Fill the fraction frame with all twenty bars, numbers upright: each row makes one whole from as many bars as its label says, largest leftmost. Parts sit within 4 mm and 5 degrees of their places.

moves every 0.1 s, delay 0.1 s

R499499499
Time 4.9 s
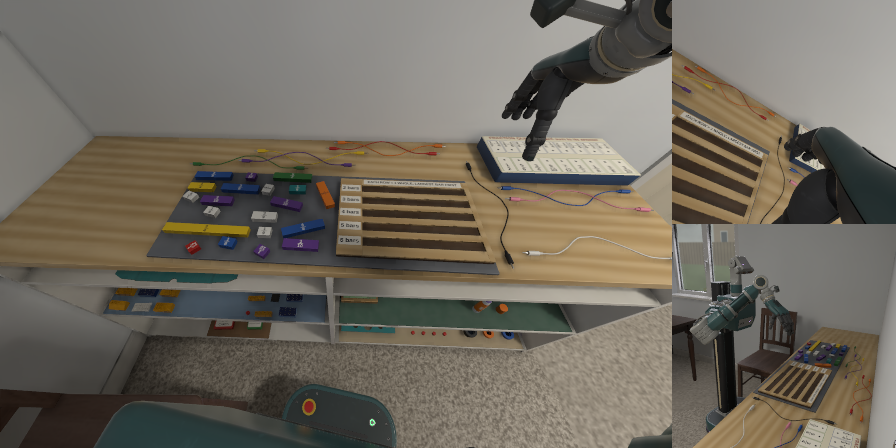C552 R574556340500600500520500598096t515488623i521606624m504606625r487607622l472604602e613556267 E511552

E510500
E534499
E568499
E601498
E623498
E628498
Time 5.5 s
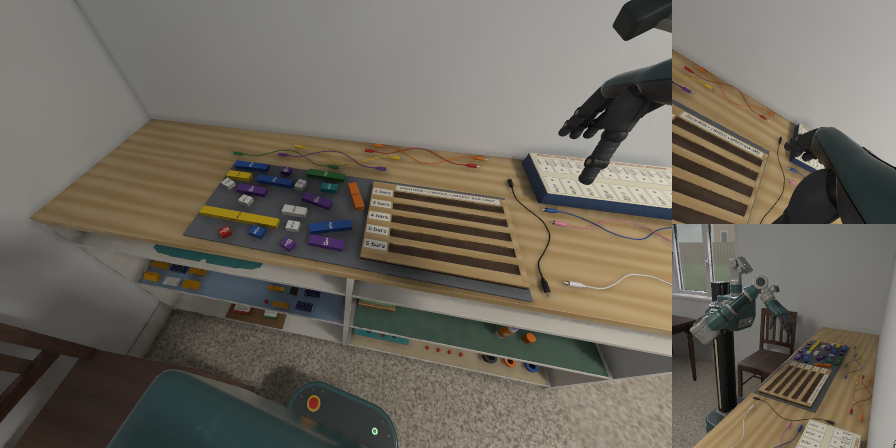C552 R600556315500600500546500589096t515488623i521606624m504606625r487607622l472604602e619556234 E527552

E615498
E585499
hold
hold
hold
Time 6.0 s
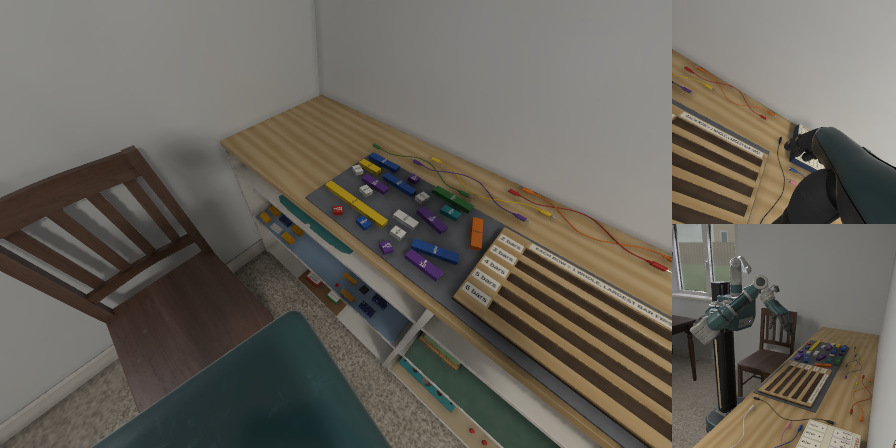C551 R628556258500600500582500557096t515488623i521606624m504606625r487607622l472604602e606556178 E555552

hold
hold
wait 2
B500500502
B500502511
B500505524
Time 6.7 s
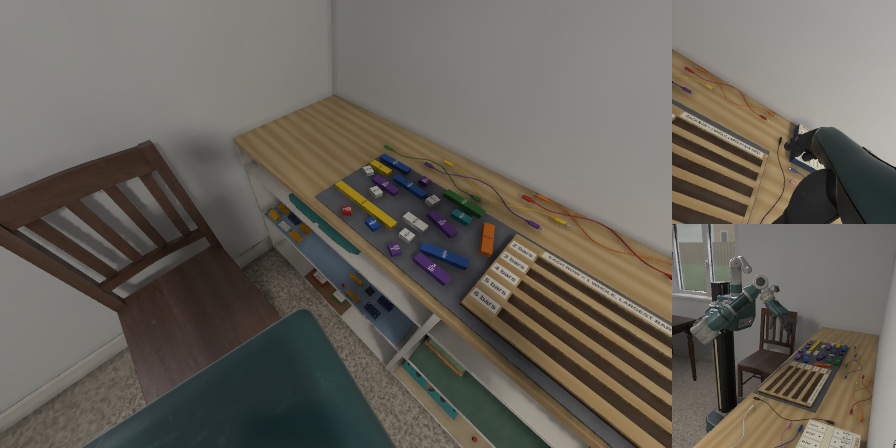C551 R628556256500600500583500556096t515488623i521606624m504606625r487607622l472604602e605556176 E556552

B501508539
B501510551
B501512561
B500514569
B500515576
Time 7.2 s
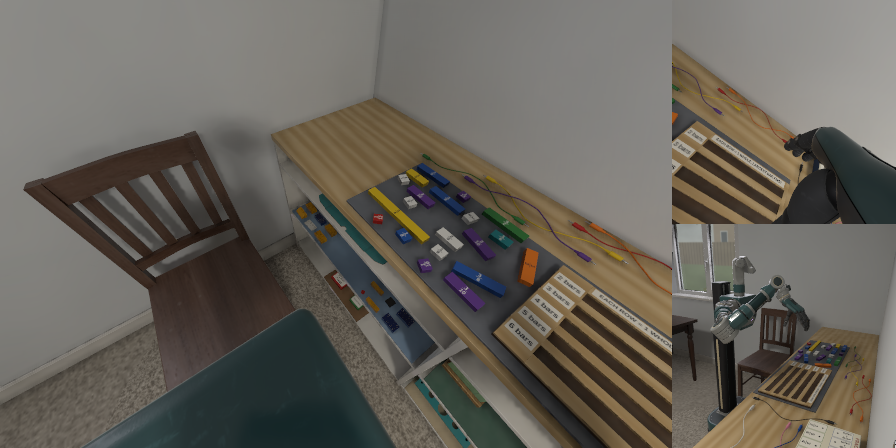C551 R628556256500600500583500556096t515488623i521606624m504606625r487607622l472604602e605556176 E556552

B500516580
B501516581
B501516580
B501515576
B500514570
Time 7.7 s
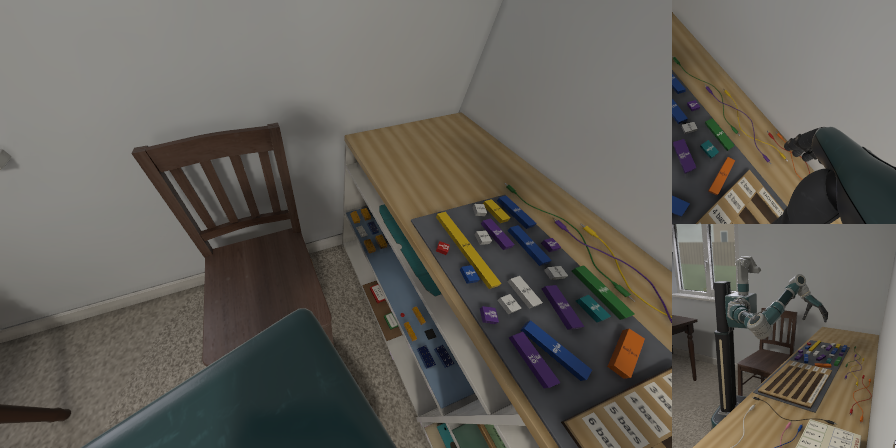C552 R628556256500600500583500556096t515488623i521606624m504606625r487607622l472604602e605556176 E556552

B500512561
B500510550
B501508538
R499500500 B501505525
B500502512
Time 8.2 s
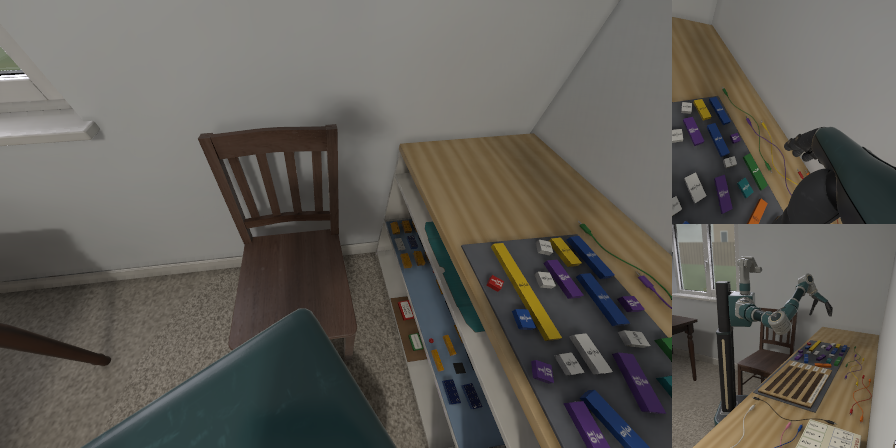C552 R628556256500600500583500556096t515488623i521606624m504606625r487607622l472604602e605556175 E556552

hold
hold
hold
hold
E499500
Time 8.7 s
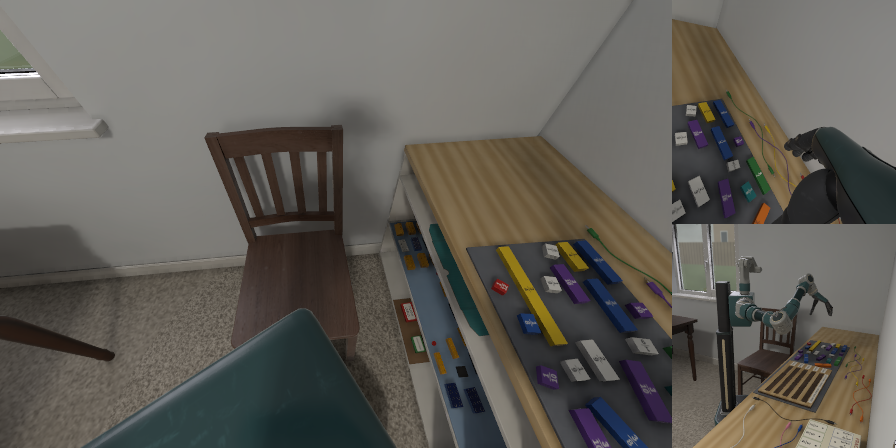C551 R628556256500600500583500556096t515488623i521606624m504606625r487607622l472604602e605556176 E556552

E488500
E465500
E434500
E402501
E373501
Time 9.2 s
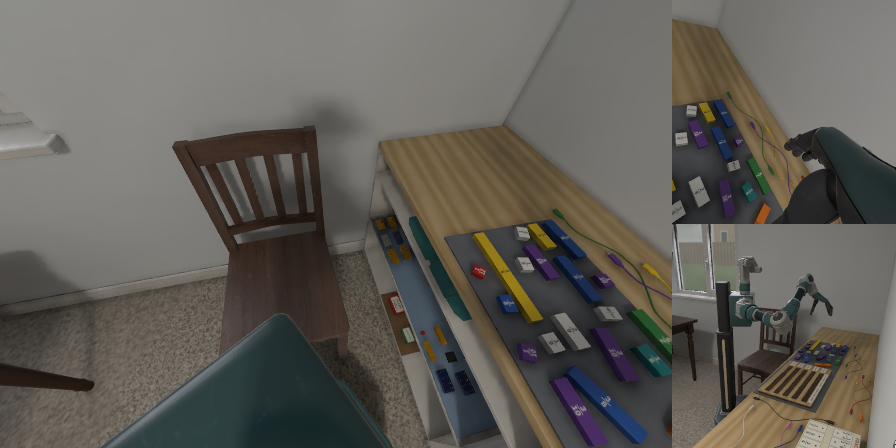C552 R620556283500600500569500572096t515488623i521606624m504606625r487607622l472604602e614556199 E544552

E351501
E338501
E333501
E338501
E351501
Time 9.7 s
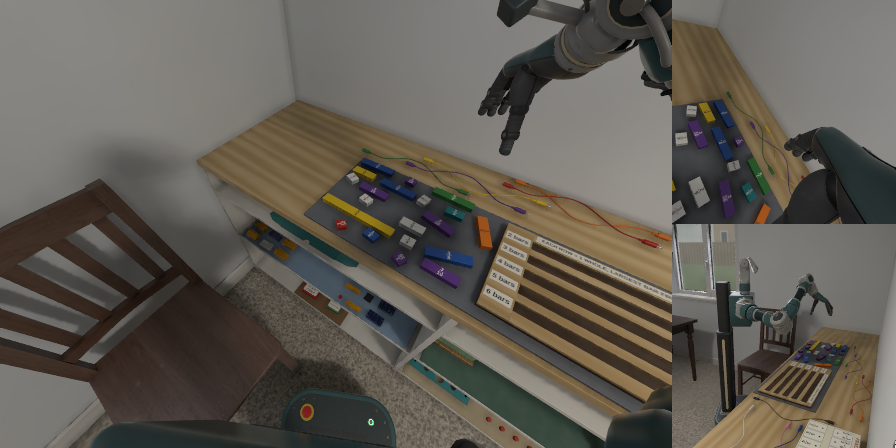C552 R545556355500600500496500600096t515488623i521606624m504606625r487607622l472604602e602556293 E497552

E374501
E403501
E438500
hold
hold
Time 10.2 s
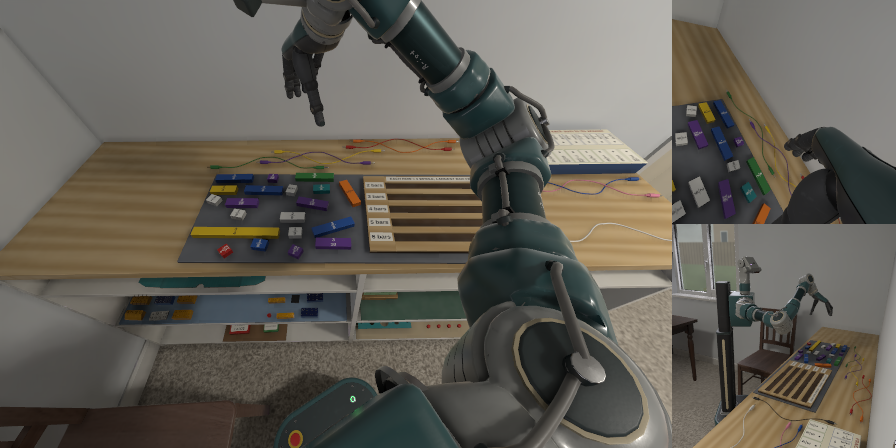C552 R481556362500600500449500586096t515488623i521606624m504606625r487607622l472604602e560556334 E469552

hold
hold
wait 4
Ri501500500r500487501l500497502
Ri502500500m501500500r500460494l502476507
Ri502500500m502500500r502440468l506444494
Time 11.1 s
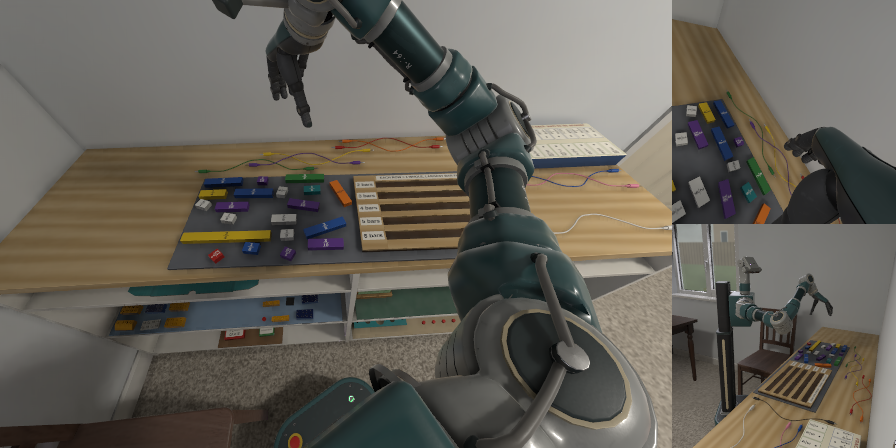C552 R479556362500600500448500585096t515488623i522605624m504606625r487588622l472597606e558556335 E468552

Rr503450451l507440465
Rr503477455l504464454
Rl501492468
Rl500501486
Rt500501500i500497501m500499500r500500497
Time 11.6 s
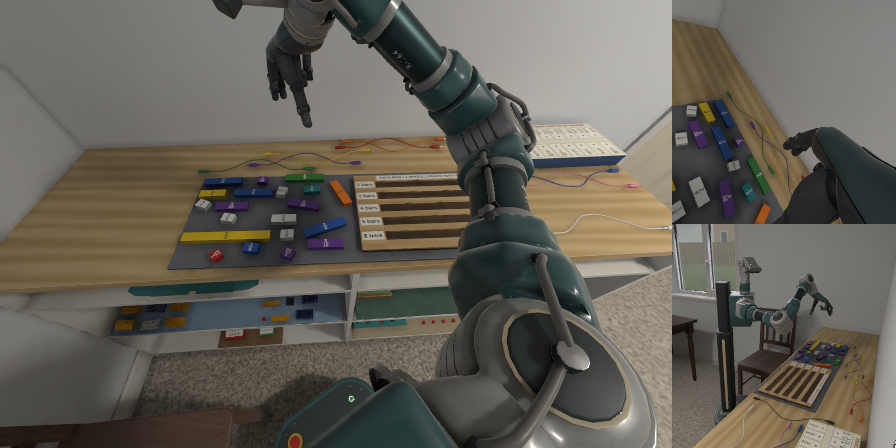C552 R479556362500600500448500585096t515488623i523606624m506606625r490540568l478539563e558556335 E468552

R498508495500502500500t500506501i500490501m500493500l501500497
R495521489500506500500t500511501i500486501m500488500
R492535483500510500500t500515501i501488500m500488500
R490545478500513500500t500513500i501489500m500488500
R489548475500515500500t500512500i500489500m500488500e499510499
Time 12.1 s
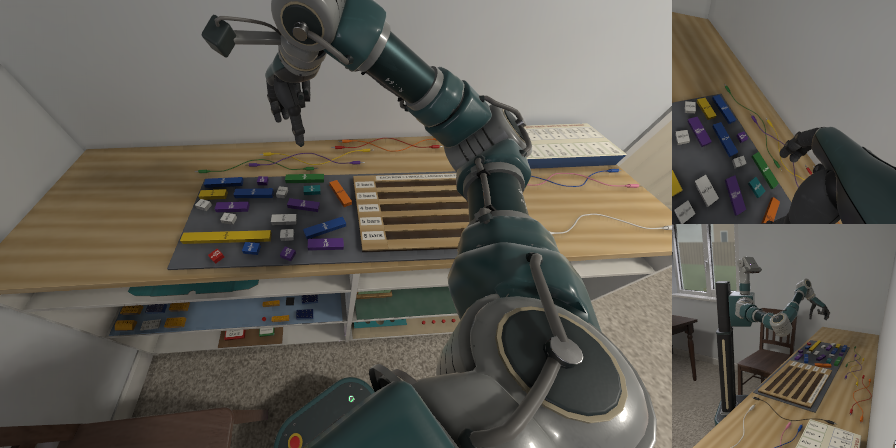C552 R477568356500600500459500591071t515504624i524588626m506592625r490540566l479539560e559561335 E468552

R489546474500516499500t500513500i500489500m500488500e496505501
R489540475500516499500t500513500i500489500m501488500e492500503
R489536475500516500500t500511500i500493500m501488500e486497504
R490528477500515500500t500508500i500494500m500495500e485494505
R492521479500513500500t500502500i500496500m500495500e484494505
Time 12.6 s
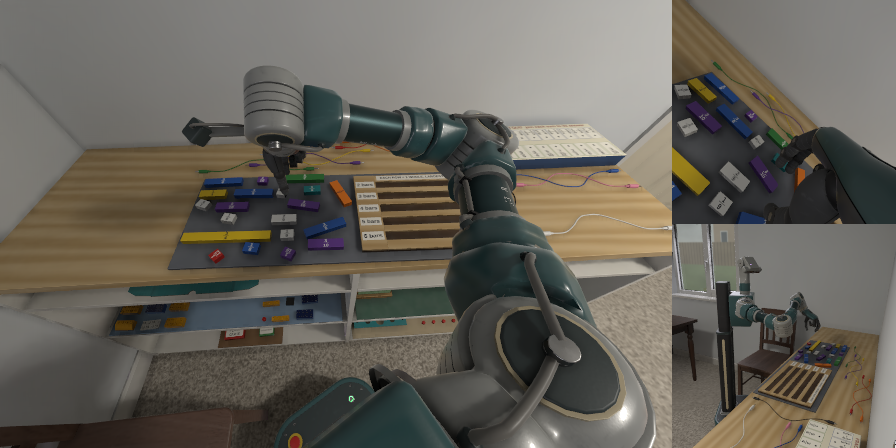C552 R471589344500600500485500599038t515521624i524574626m507574625r490540566l479539560e553561336 E468552

R494513484500510500500t500499500i500499500m500499500e486494504
R495507488500507500500t501508499i499495499m500494499r500501498l500500499e490495503
R497502493t500500499i500499500m500499500r500501500l500501500e494495501
Rt499500500
R500500498t499498500
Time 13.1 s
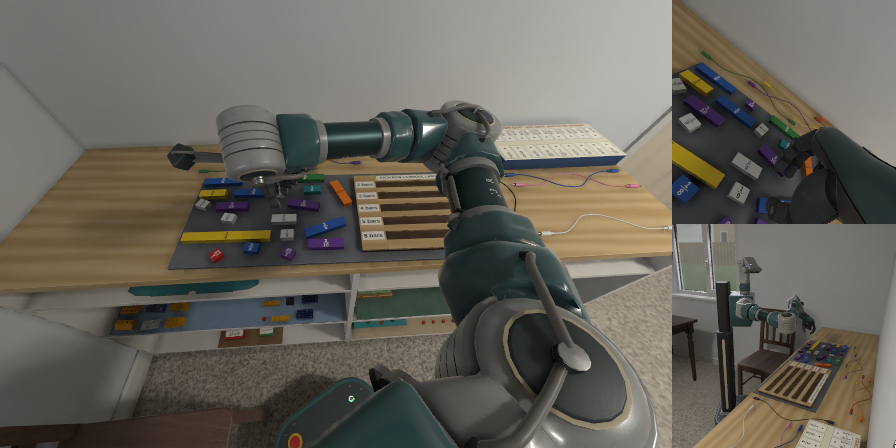C552 R469593339500600500496500600032t515523624i524570625m506570625r490541566l479539560e548559338 E468552

Ri500501500
Rl500499500
hold
R499499498500501500500
R499499497
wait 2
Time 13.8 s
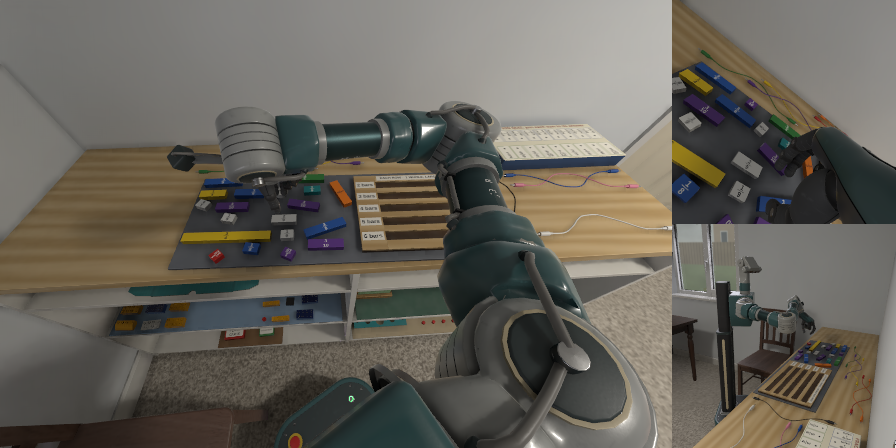C552 R469593339500600500497500600033t515523624i524571625m506571625r490541566l479539560e548559338 E468552

hold
R488510499e492494502
R474523499e480490504
R460534501501500499500e463497504
R452539502502500500500e454508502
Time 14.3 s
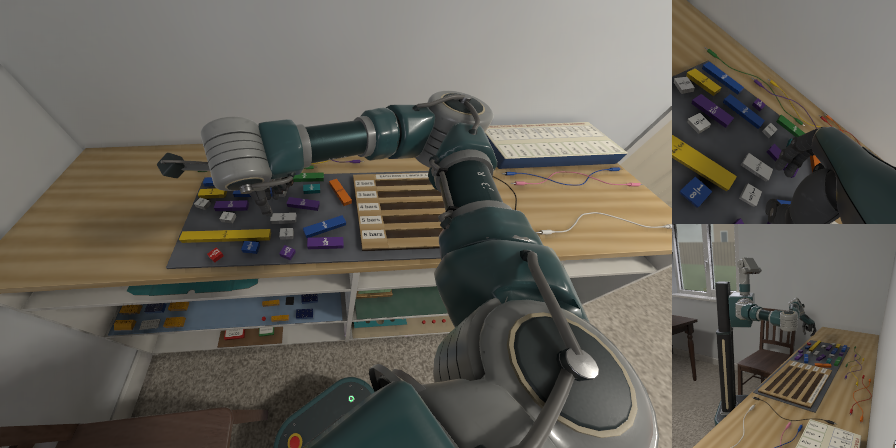C552 R460599339500600500497500600033t515523624i524571625m506571625r490541566l479539560e539555339 E468552

R448540501502500500500e449517499
R448537501503500501500
R452530501
R458525501502500501500
R469517501
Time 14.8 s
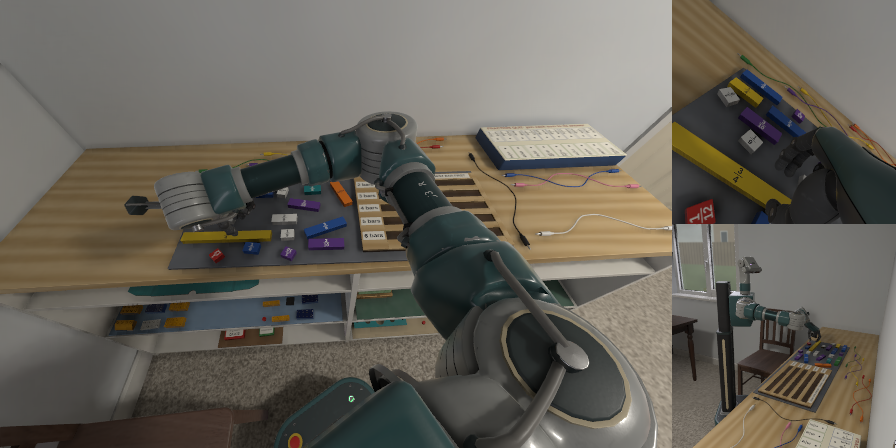C552 R436618341500600503497497600033t515523624i524571625m506571625r490541566l479539560e516564337 E468552

R480512500
R490505500
R496501499501500500500
hold
hold
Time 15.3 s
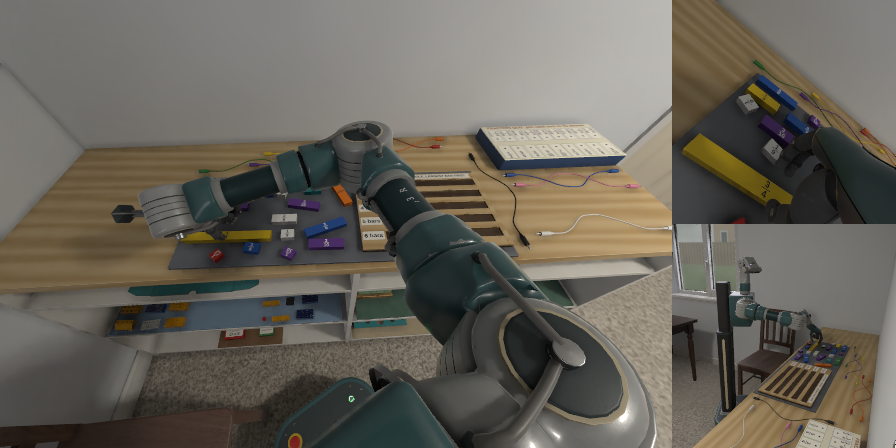C552 R430621341501600504497496600033t515523624i524571625m506571625r490541566l479539560e511565336 E468552

R500509499
R500518499
R500520498
R499513498t500501501i500497500m500497500
Rt500504501i500495500m500495500
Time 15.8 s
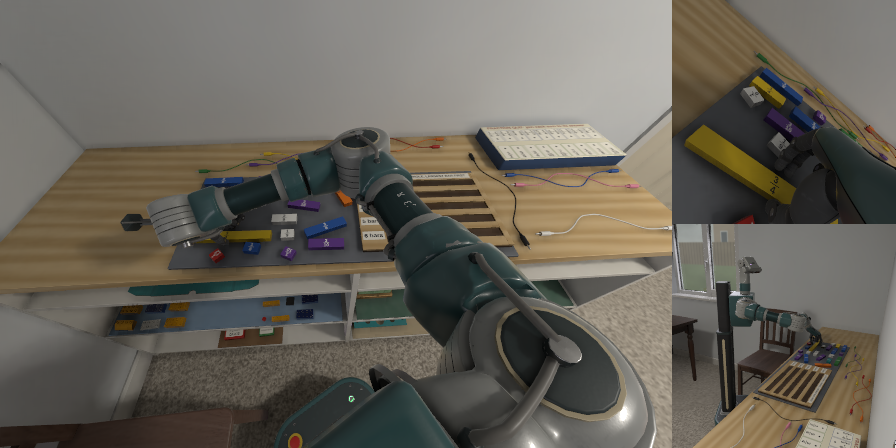C552 R430628341501600504497496600032t515523624i524570625m506570625r490541566l479539560e510569335 E468552

Rt500504500i500495500m500495500
Rt500506500i500494500m500495500
R500498499t500503499i500499499m500499499
R500494499t501510497i499496498m500496498r500500498l500501498
R500487499t502518495i499492498m499493497r500500497l501500497
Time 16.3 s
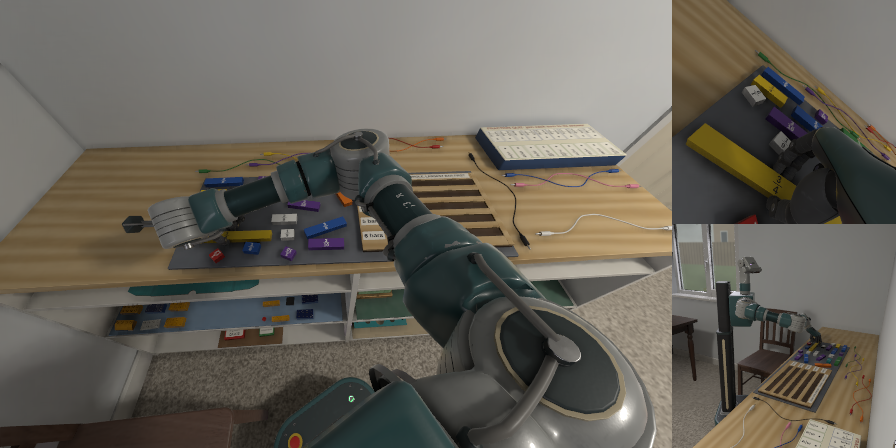C552 R430627341500600504497496600023t515528624i524566625m507566625r490541566l479539559e510568335 E468552

R500480499t502521493i499490497m499491496l501500497
R500476499t502519494r500500497l501500497
R500483498t502520494i498489497m500490497r500500497
Rl500500498
Rr500500497l500500498
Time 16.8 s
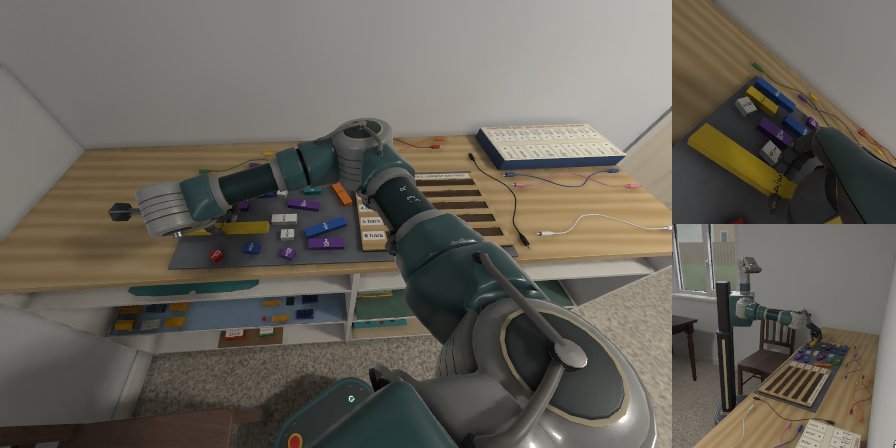C552 R430619341500600505497495600021t515529624i523565625m506565625r491540561l479539555e511564336 E468552

hold
R502499500i499489497r499500497l500501498
R513496503
R527493508
R543494515t501520494r500501498l500501499
R553497519
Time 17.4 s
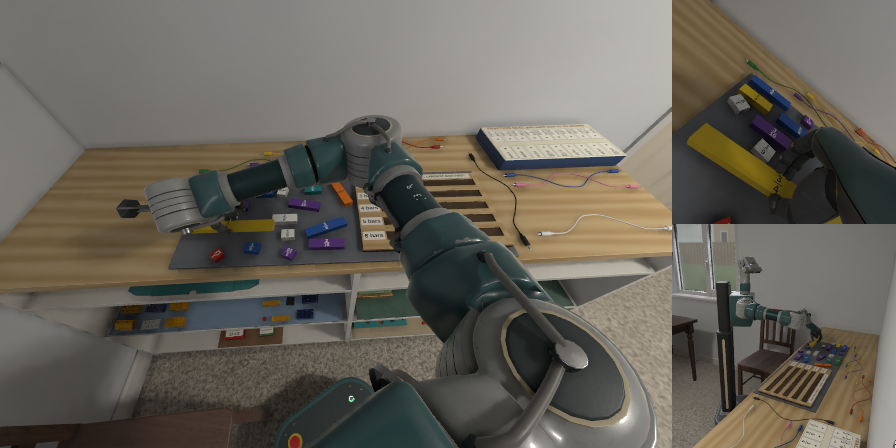C552 R438618344500600505497495600020t515529624i523565625m507565625r490540558l478540552e521563338 E468552

R559499521500499500500
R560499521i499490497r500502499l500501499
R559499521
R558499521500500501500
R559499521
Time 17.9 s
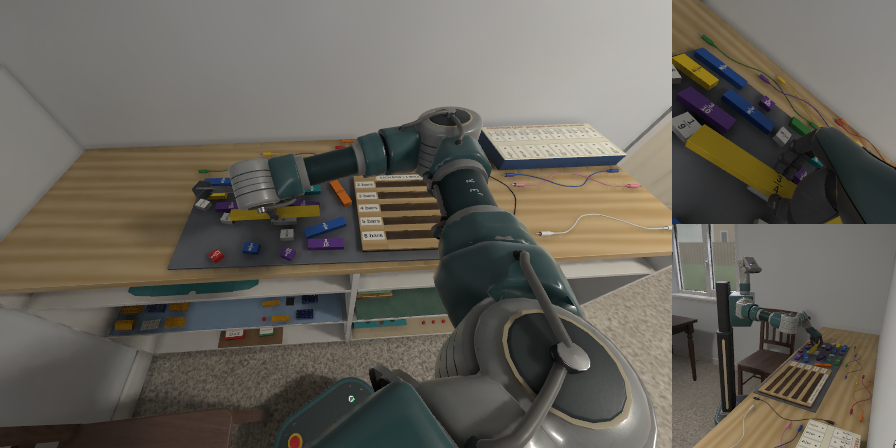C552 R467617355500600505496495600020t514529624i524564625m507565625r490543556l478542551e554560336 E468552

R560499520
R559499520
R559500521
R559500521501499500500
R559499521
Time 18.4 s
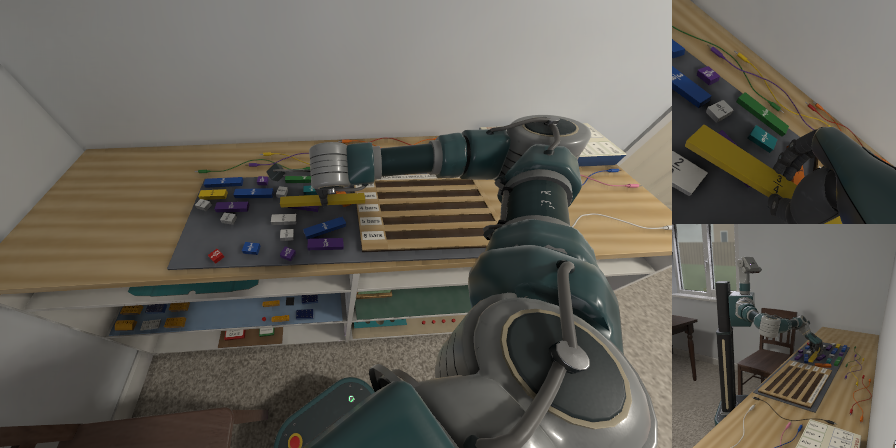C552 R498618366499600505496495600020t514529624i524564625m507565625r490543556l478542551e583558322 E468552

R559499521
R559499521500500501500
R559499521
R559499521
R559499521
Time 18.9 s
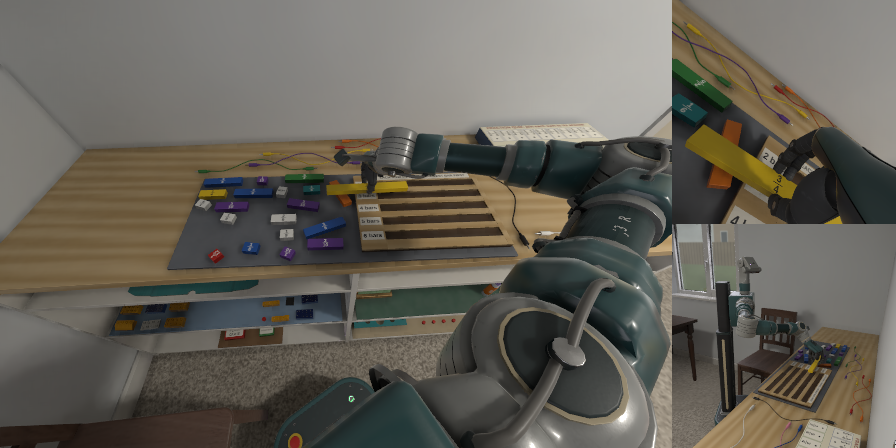C552 R528617377498600505495495600020t514529624i524564625m507565625r490543556l478542551e600555305 E468552

R558499521501500501500
R554500519t503520494
R547502516
R534503512
R522503508
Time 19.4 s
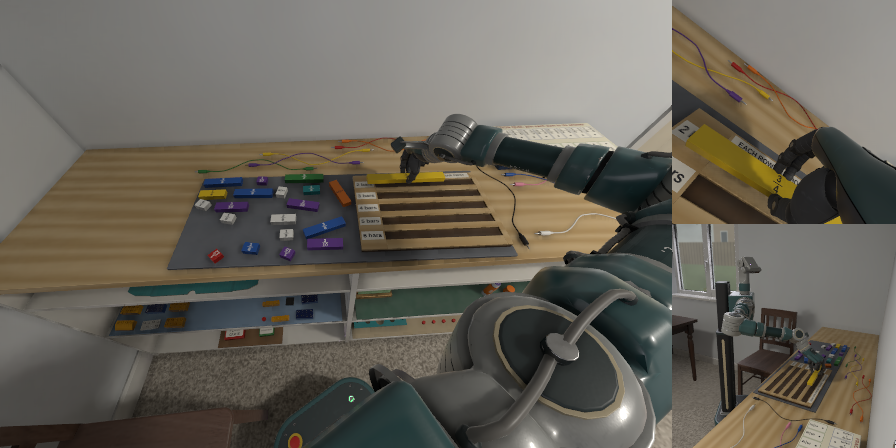C552 R555618387497600505495495600020t515529624i524565625m507565625r490543556l478542551e606553295 E468552

R510502503
hold
hold
hold
R500506499
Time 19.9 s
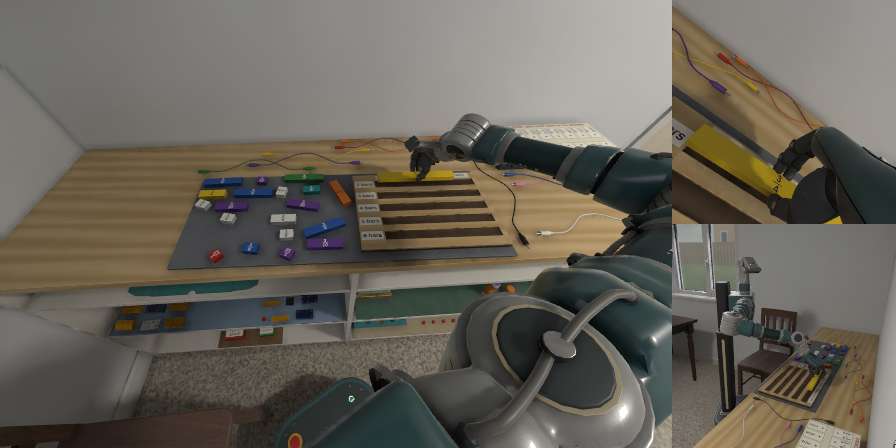C552 R559619389497600506495494600020t515529624i524565625m507565625r490543556l478542551e607553295 E468552

R500513500
R500514500
R499510499
R499506498
R498504498t502515495i499492497m499493497
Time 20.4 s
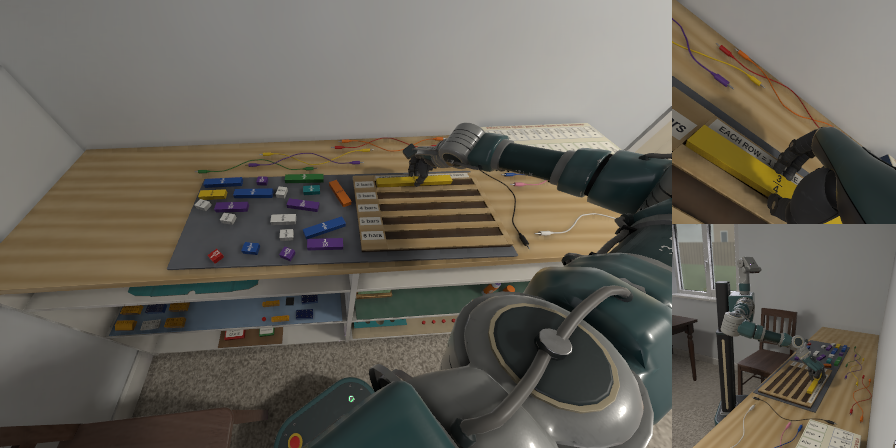C552 R559625389497600505495494600020t515529624i524565625m507565625r490543556l478542551e606553296 E468552

Rt500505499i500497499m500498499
Rt500499500i500501500m500501500
Rt500499500i500501500m500501500
Rt500498500i500501500m500502500
Rt500497500i500502500m500502500
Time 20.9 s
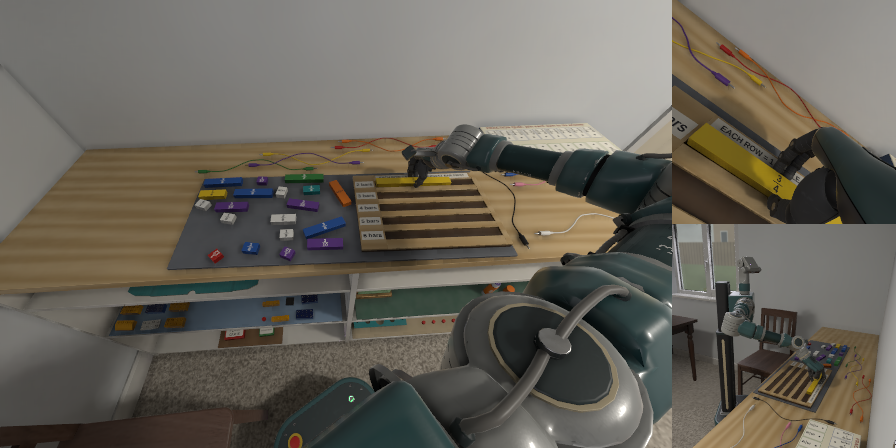C552 R559625389497600506495494600024t515528624i524567625m506567625r490543556l478542551e606553297 E468552

Rt500495500i500503500m500503500
R499501498i500503500
Rt500494501i500502500
hold
Rt501495501
R500500499t501495501i500499500
R500497500t501495501
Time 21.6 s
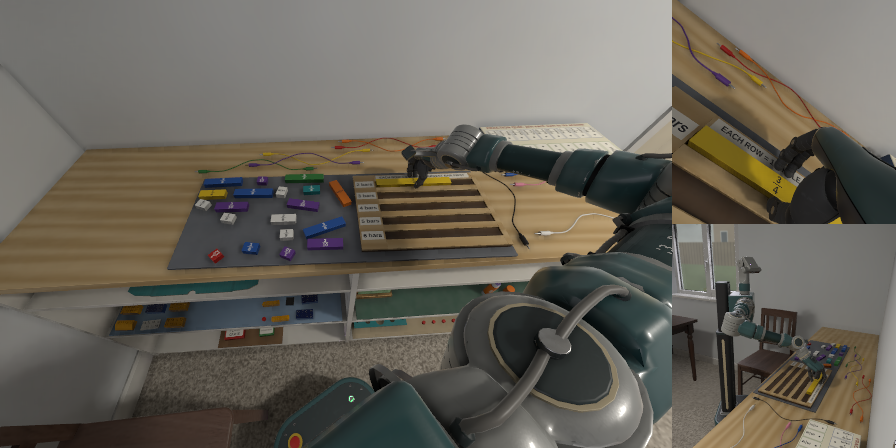C552 R559625389497600506495494600030t515525624i524570625m506570625r490543556l478542551e606553297 E468552

R499490500t500495501
R499484500t500498500r500500501l500500501
R499487499t500502500r500498504l501498504
R500494498t500503500r500499503l500499503
Rr500498506l501498505
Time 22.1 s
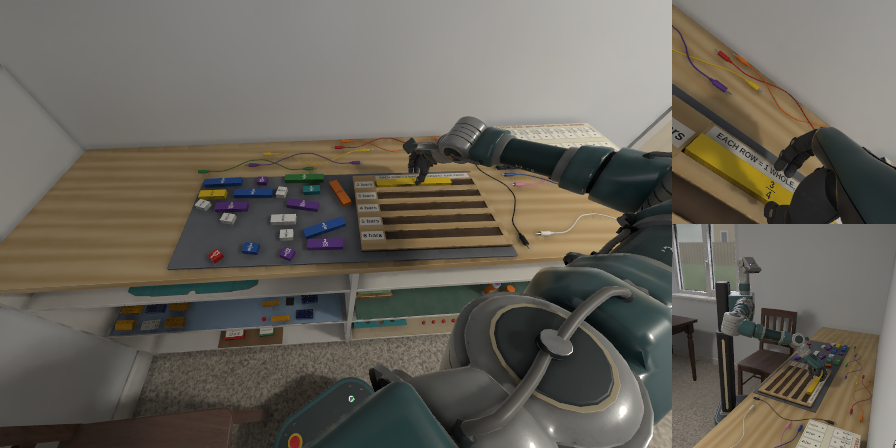C552 R559621390498600505495494600033t515521625i524569625m506570625r490541558l478541553e606553296 E468552

Rl500500503
R497499499i500501500m500501500r500500504l500500503
R485496499r500500502l500500502
R469493499r500500502
R451493499r500500502
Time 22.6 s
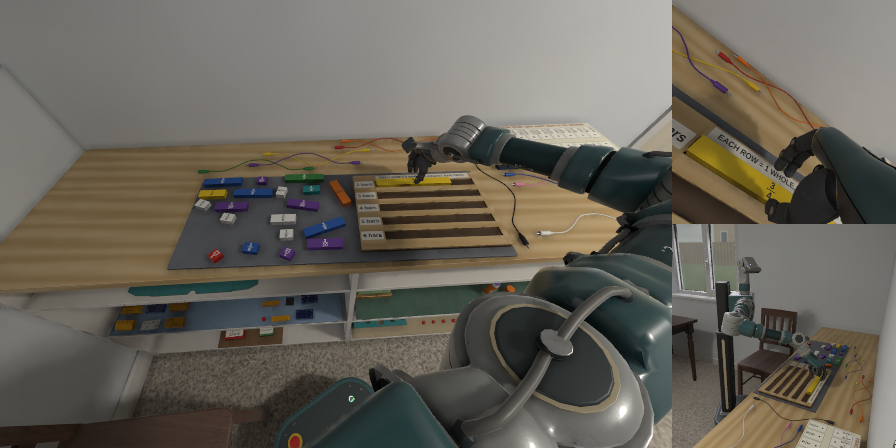C552 R555620390497600506495494600032t515523625i524570625m506571625r490540564l478540558e604553298 E468552

R439496500500500499500l501500501
R433498500r500500501e472507538
R432500500e468505539
R433499499l500499501
R433499499
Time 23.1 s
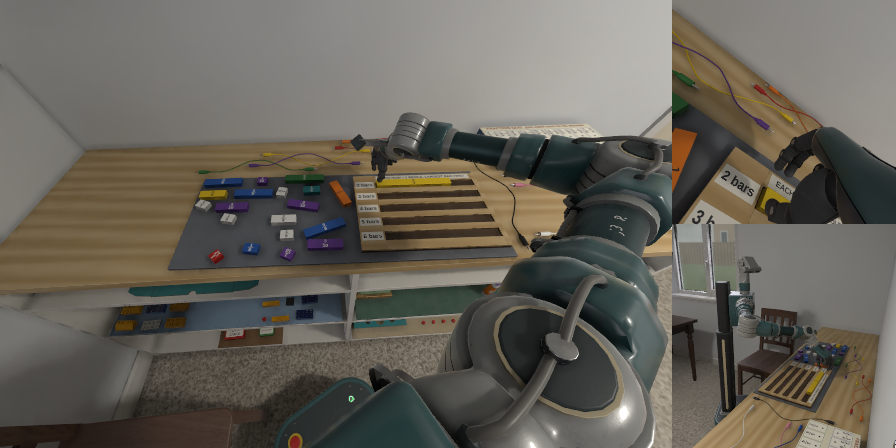C552 R524619390498600505495494600032t515523625i524570625m506571625r490540566l479540559e590557316 E468552

R433499499
R433500500500499499500
R433499500e449502530
R433499500
R433498500
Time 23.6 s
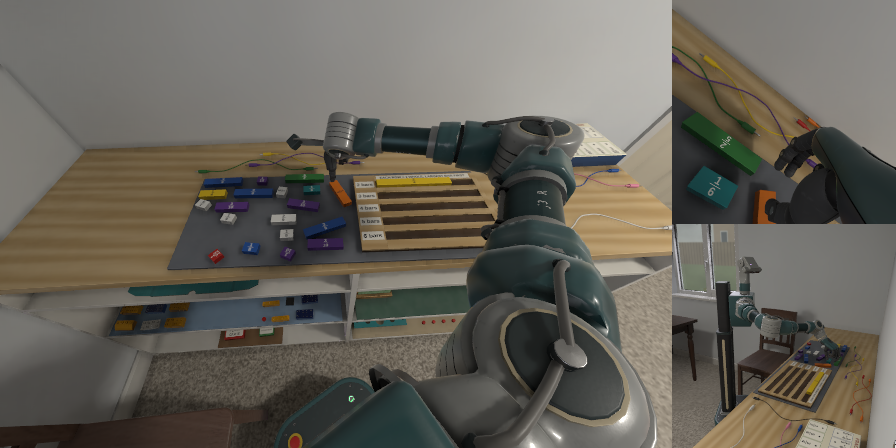C552 R490619391499600505494495600032t515523625i524570625m506571625r490540566l479539560e565558332 E468552

R433499499500500500500
R433499499
R433499499
R433499500
R433499500
